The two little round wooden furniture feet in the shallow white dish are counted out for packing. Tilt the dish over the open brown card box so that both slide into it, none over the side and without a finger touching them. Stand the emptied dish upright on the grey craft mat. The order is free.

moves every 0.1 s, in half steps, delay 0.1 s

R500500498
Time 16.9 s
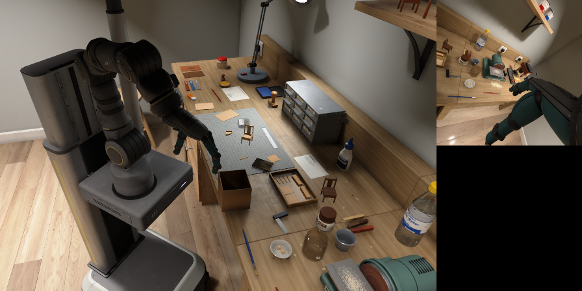C537 R488600373500600500586500448081t513490603i518589604m503590605e420579444

R508508499500502498500
R518520500502508496500
R536538502505514494500
R552556501507520493500
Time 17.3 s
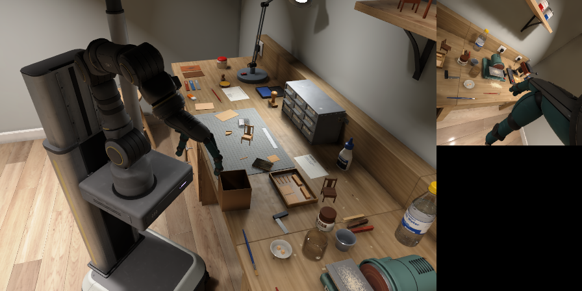C537 R490602374501600501584499446081t513490603i518589604m503590605e420579444

R566574503509524491500
R576586504511530489500
R582592504511532487500
R584596507512532485500
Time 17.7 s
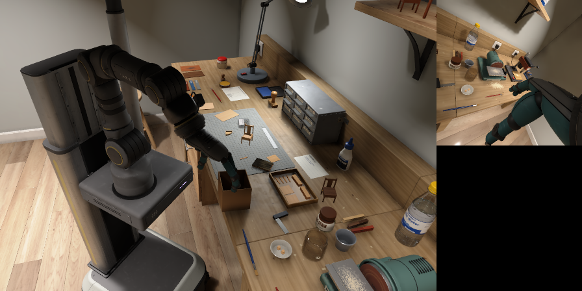C537 R501615374507600505575498434081t513490603i518589604m503590605e422579443

R582598506510532485500
R580600506510532485500
R578600506509532487500
R578600506511530487500
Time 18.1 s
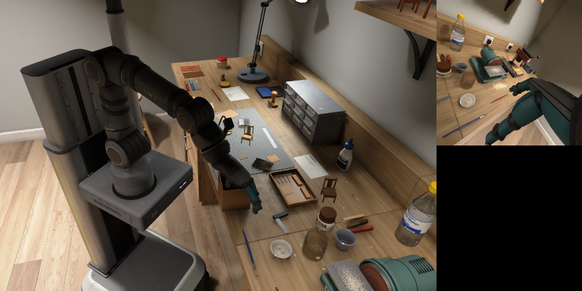C537 R515632376517598509561497421081t513490603i518589604m503590605e429579441

R576602506511530487500
R572606507509530487500
R566604507509528487500
R555600508507524489500
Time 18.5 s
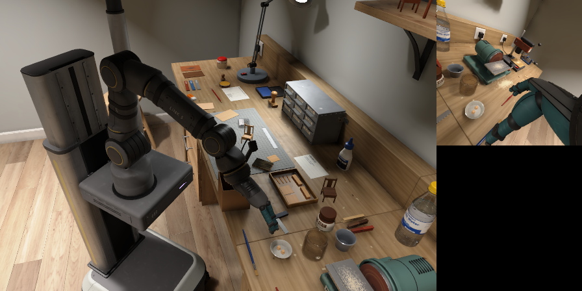C537 R528649377525596511546499411081t513490603i518589604m503590605e439580435

R542586506507518491500
R528570505505514492500
R514546501
R506524501
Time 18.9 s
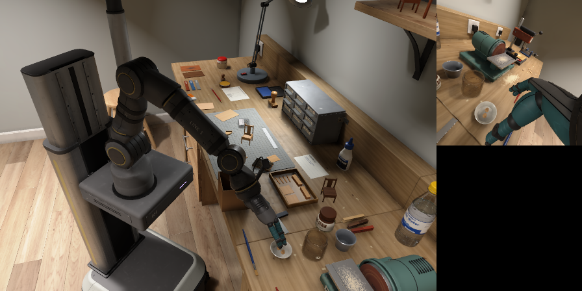C537 R536664378531594512536500407081t513490603i518589604m503590605e449582432

hold
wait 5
R500498496
hold
hold
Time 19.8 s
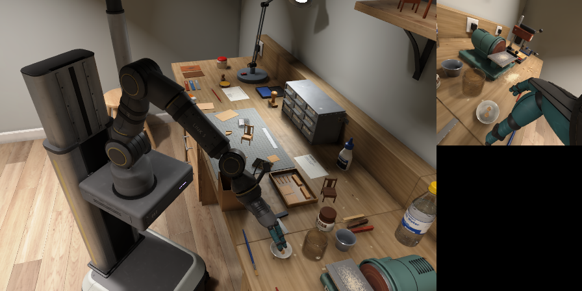C537 R536665378532594512535500406081t513490603i518589604m503590605e451583432

hold
R500502498
R504512498t500501500i500499500
R510524497t500509503i500495502m500497501
R521542494t500501501i500499501m500498500
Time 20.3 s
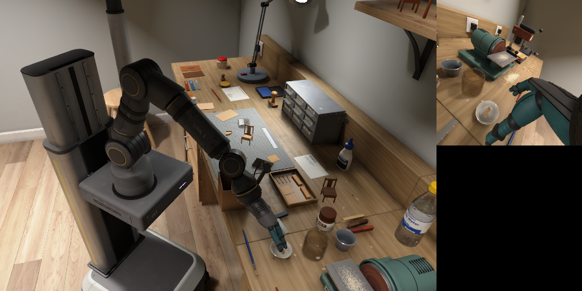C537 R536666378532594512535500406081t513490603i518589604m503590605e452583431

R527556493t500501501i500498501m500496500
R527562495
R524560498
R520554500500502500500
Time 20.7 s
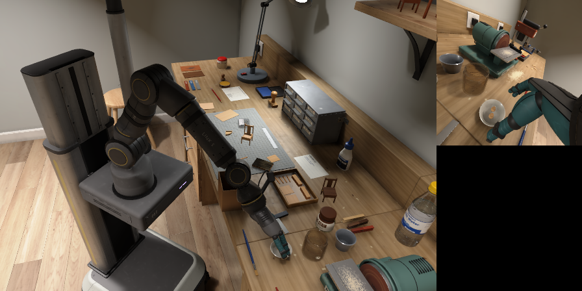C537 R540674377532594512535500406080t513493604i518585606m503586605e459587430

R516544502
R512532501
R508524503
hold
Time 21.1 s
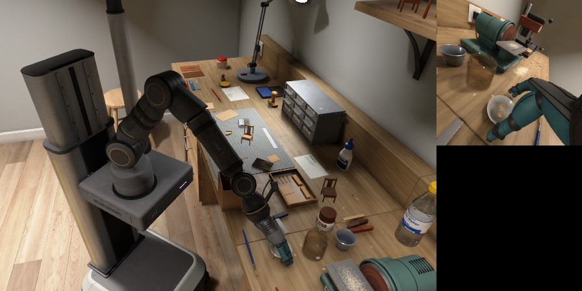C537 R543682377532594512535500406079t513493604i518585606m503585605e467591431

R502506500
hold
hold
hold
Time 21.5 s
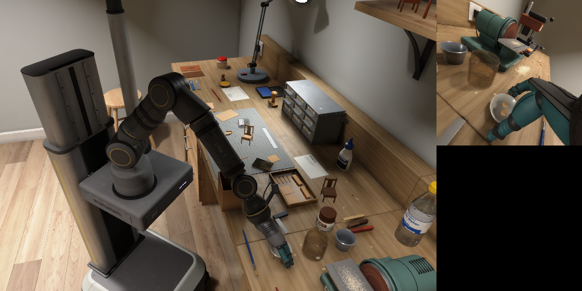C537 R544684377532594512535500406079t513493604i518585606m503585605e468592432

Rt500506500i500497500m500496500
hold
Rt500505500i500497500m500495500
Rt500505500i500497500m500495500
Rt500506500i500497500m500495500
Ri500497500m500495500
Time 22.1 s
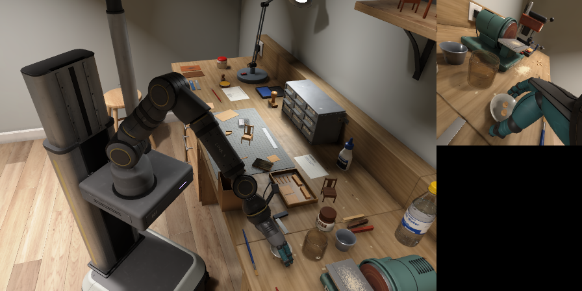C537 R544684377532594512535500406067t513500604i518581606m503580605e468592432

Rt500505500i500497500m500495500
Rt500505500m500495500
Rt500505500i500497500m500495500
Rt500505500m500495500
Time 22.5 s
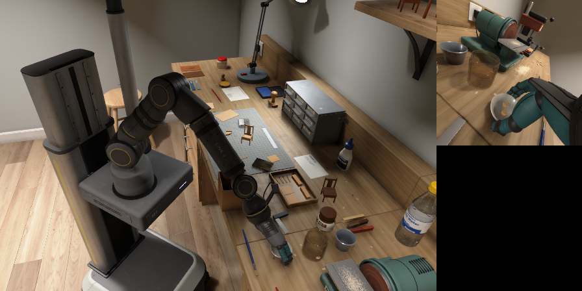C537 R544684377532594512535500406056t513506604i518577606m504573605e468592432

Rt500499500i500497500m500500499
Rm500501500
Ri500497500
hold
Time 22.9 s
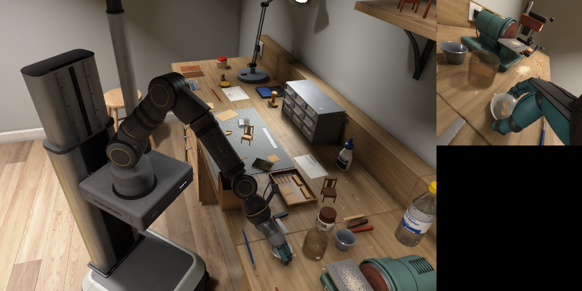C537 R544684377532594512535500406055t513506604i518574606m503573605e468592432

Rt500504500i500501500m500499500
Rt500509500i500498500m500497500
Rt500512499i500495500m500496499
Ri500494500m500496499
R500494500t501510499i500492500m500494499
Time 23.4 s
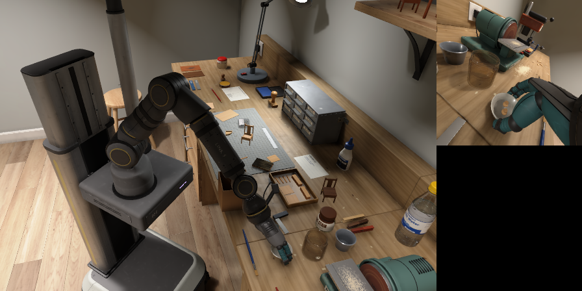C537 R544684377532594512535500406051t513509604i518574606m503572605e468592432

R500484500
R496468502500498500500
R491448509500496500500
R480426518498492502500
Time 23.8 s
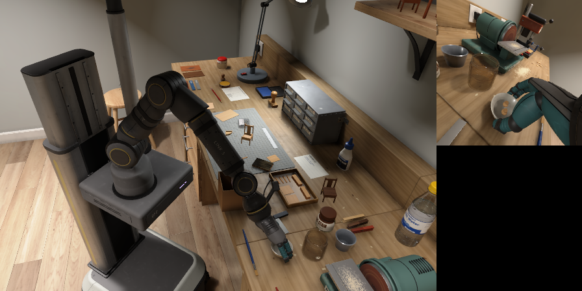C537 R544681378532594512535500406050t513509604i518573606m503571605e467591432

R473410531498488504500
R463402542495484508500
R454406554493478509500
R445418565491472511500
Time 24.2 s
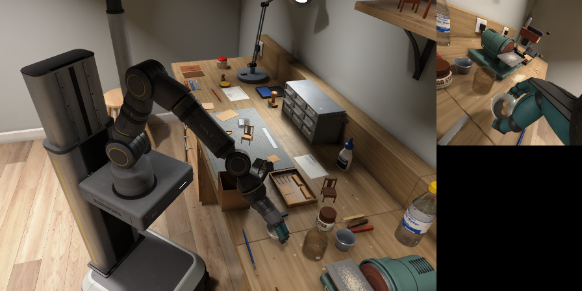C537 R539666383529595512542499409050t513509604i518573606m503571605e455584432

R438436576491466513500
R431458583491462513500
R429478587488460515500
R429492587488460515500
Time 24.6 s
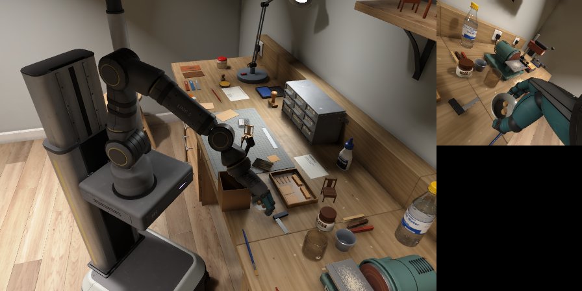C537 R528656396520597511559497419050t513509604i518573606m503571605e438579438

R431498587488460517500
R433502584488460517500
R435504580490462515500
R445504569493466513500
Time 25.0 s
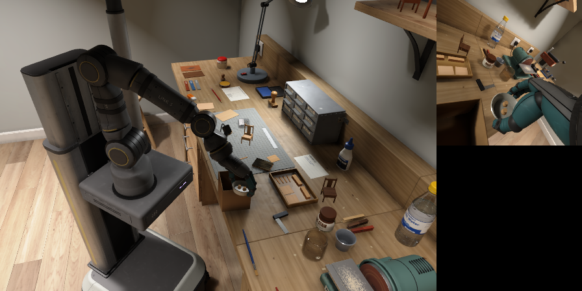C537 R516655411509599506576497435050t513509604i518573606m503571605e422579443

R456502554493474511500
R472502535495482508500
R484500518
hold
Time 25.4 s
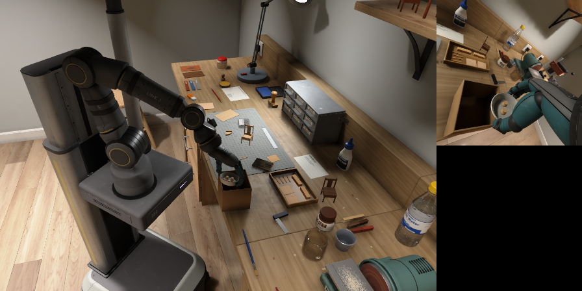C537 R509656420503600503585499447050t513509604i518573606m503571605e412581445

hold
hold
R502500498496500504500
R502498500489500507500
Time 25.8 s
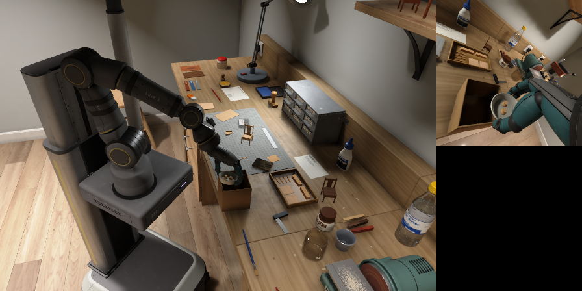C537 R508656420502600503585499448050t513509604i518573606m503571605e411581445

R504496502480500514500
R504496502474500517500
R504496502468500521500t500511500
R506498503464500522500
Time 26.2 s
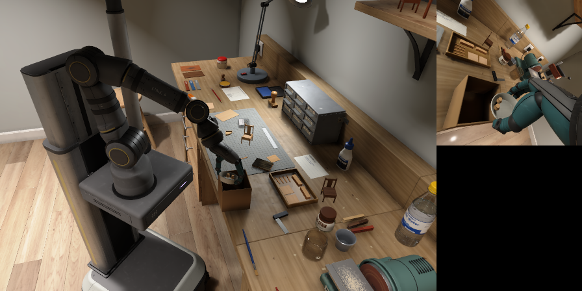C537 R508655420494599491585500448050t513509604i518573606m503571605e414581446

R506498505461500524500
R506498505461500524500
R506498505461500524500
R507500507461500524500
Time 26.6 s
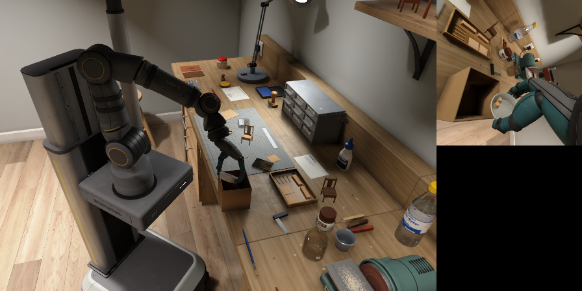C537 R508655420480593470585501447050t513509605i518573606m503571605e420580447

R507502507461500524500
R509502509461498524500
R507502511461498524500
R507502511459498524500
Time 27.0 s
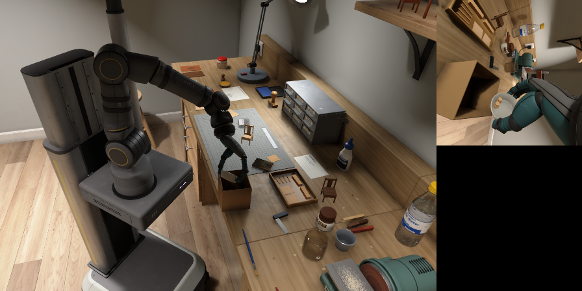C537 R509655421468580449585501448050t513509605i518573606m503571605e431579445

R509502511459500524500
R509502511461500524500
R509500513461500524500
R509500513462500522500
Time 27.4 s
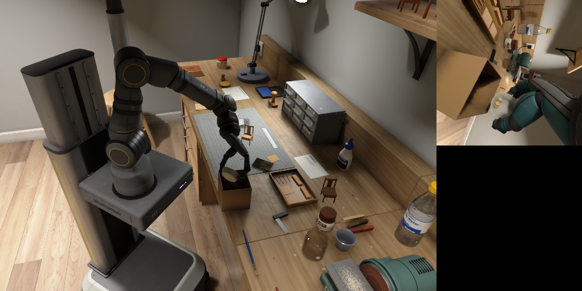C537 R510654423458561433585501448050t513509605i518573606m503571605e444580443

R509502513460500522500
R507502511461500524500
R507504509463500524500
R505504509466500521500
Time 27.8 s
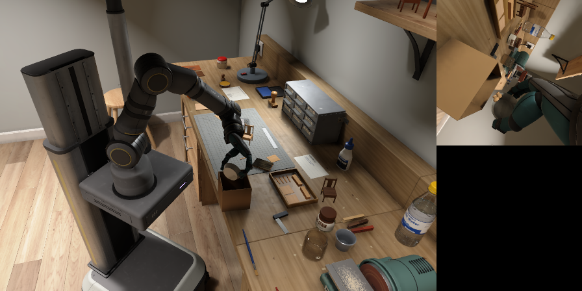C537 R511654425451537421585500448050t513509605i518573606m503571605e457585442

R505504507472500517500
R504502504479500512500
R502500502487500509500
hold
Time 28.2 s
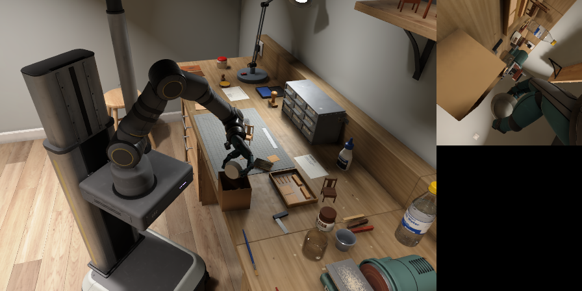C537 R512654426448519417585500447050t513509605i518573606m503571605e466589444

hold
hold
R499498508506498499500
R500498520514496497500
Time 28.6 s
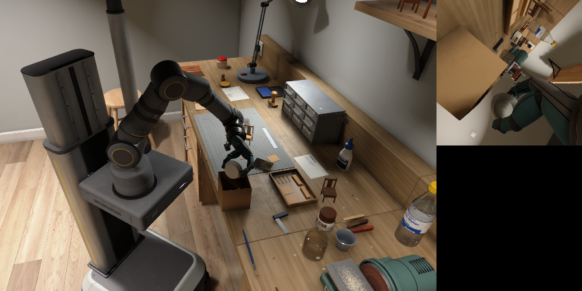C537 R512654426448517416585501447050t513509605i518573606m503571605e467590444

R498494536525492495500
R499492548531490493500
R500490558539488492500
R499490564543488490500
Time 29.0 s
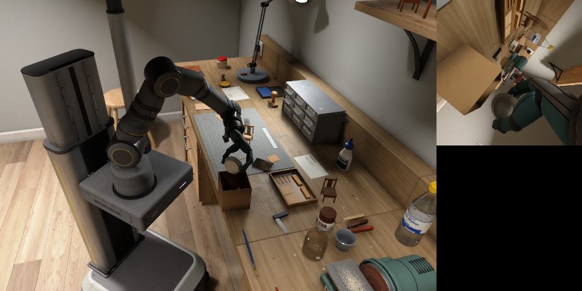C537 R512654433453530417587505452050t513509605i518573606m503571605e463588445

R499490568545488491500
R499490568545488491500
R501492568545488491500
R501492566545488491500
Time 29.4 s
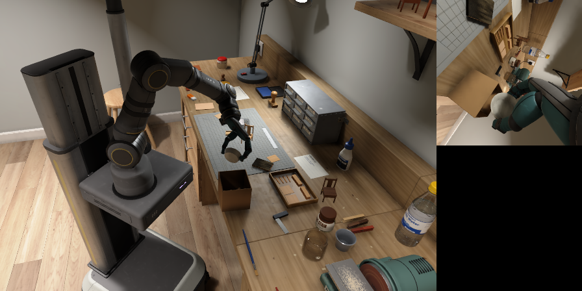C537 R513653445461554425591512461050t513509605i518573606m503571605e455584445

R499496564545488491500
R499498564545488491500
R498502562545488491500t499511499i499493500m501496500
R500506560545486491500
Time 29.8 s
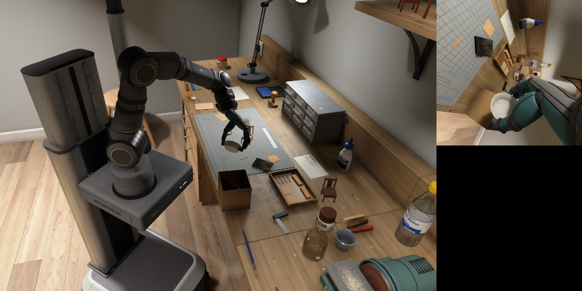C537 R513653457469574440594515471050t513509605i518573606m503571605e447581446

R500510556545486491500
R500514554545488491500
R499520552545488491500
R501524552545488491500
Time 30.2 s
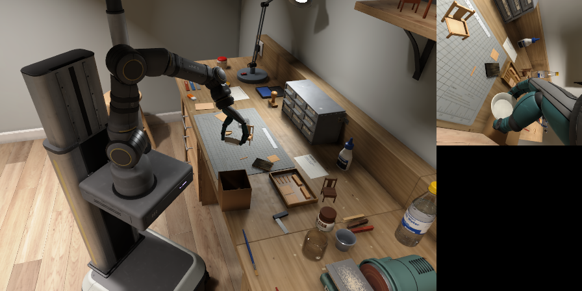C537 R513656468478588459597516483050t512509605i517573606m504572605e439579446

R499528550545488491500
R501530548545488491500
R499534544545488491500t501511499
R499538544545486491500
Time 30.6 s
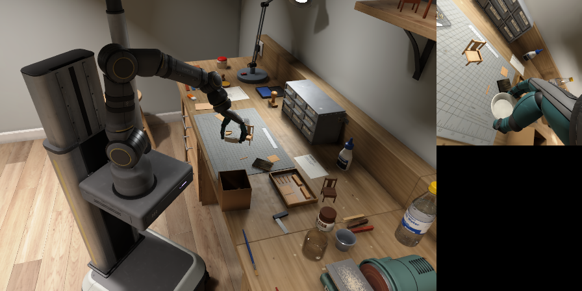C537 R513661478485597482599514494050t512509605i517573606m504572605e434579447

R502542542545486491500
R502544542545486491500
R502546542545488491500
R500546542545488491500
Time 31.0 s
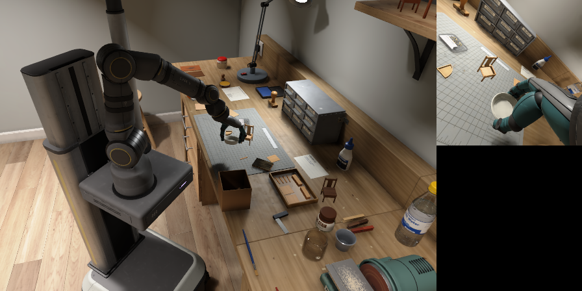C537 R514668486491599507600509505050t512509605i517573606m504572605e433579447

R500550542543488492500
R500554536539490492500
R502552524527494493500t502511499m500495500
R501546512
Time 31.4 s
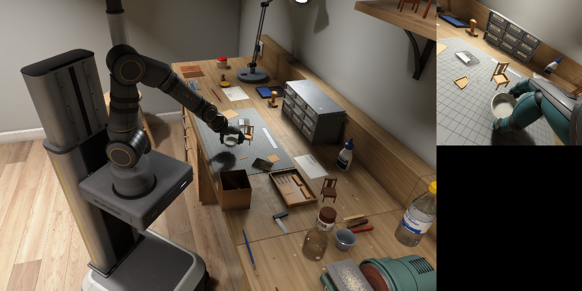C537 R514677494495595530599502513050t512509605i517573606m504572605e439579445

R500536504
R500526498
R500514496
hold
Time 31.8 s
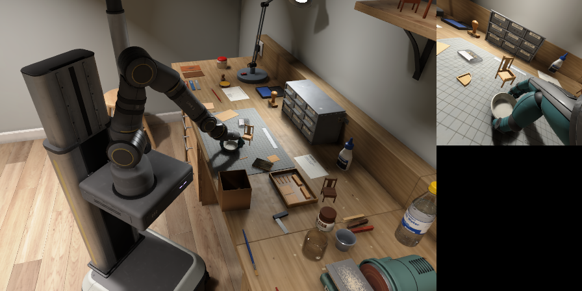C537 R514683495496594534599500513050t514509605i517573606m504571606e447581445

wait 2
R500500498t500505500i500497500m500498500
R500498498t499500500i500499500m499500500
R500496498t500499500i500501500m500501500
R500494498t500499500i500502500m500502500
R500484500t500499500i500503500m500503500
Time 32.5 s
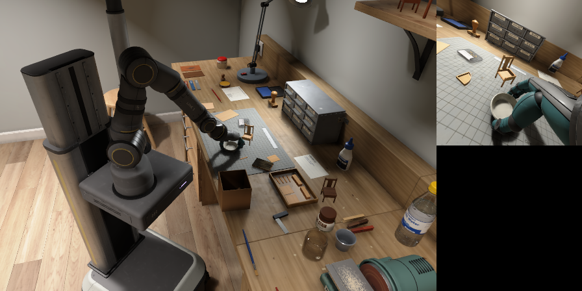C537 R514683495496594534599499513053t513507605i517574606m504572606e447581445

R500472500t500498500i500503500m500503500
R500464500t500490500i500508500m500508500
R500464498t500486500i500512499m500513500
R500466498t500486498m500513499
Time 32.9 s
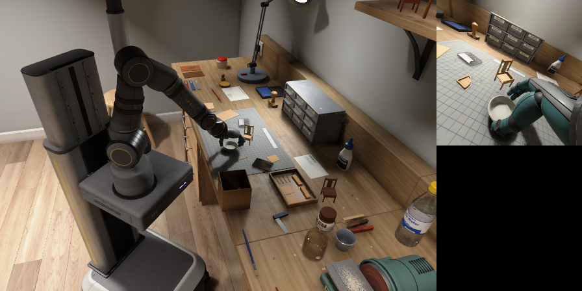C537 R514680495496594534599500513062t513504605i517579606m504577606e444580445

R502468498i500505498e484496476
R500466498e485500472
R500462496e477506465
R502446496500500500500t500499500e474500463
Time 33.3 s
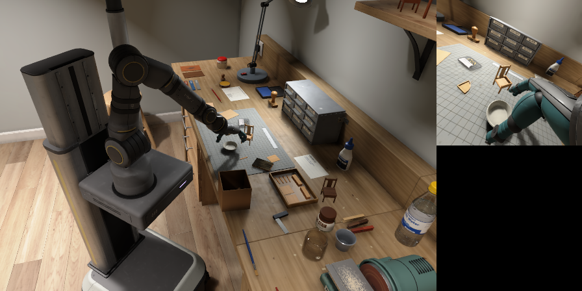C537 R513676495495594534599500514081t513490603i517587605m504589605e441579443

R502438496
R502436496
R502438498
R500446498
